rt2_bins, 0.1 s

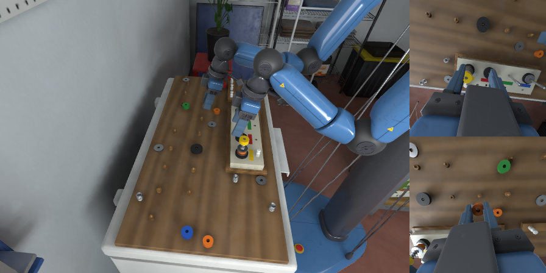R 592 -83 105, 24 3 -97, 12 -99 0, 27. L 481 96 155, 24 -1 -97, -1 -100 1, 55. Base. Camera 541 684 654, 5 -72 -69, -100 -10 2

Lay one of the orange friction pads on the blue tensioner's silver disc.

0 111 124 135 128 128 128 198 136 145 122 128 129 126 106 128 128 128
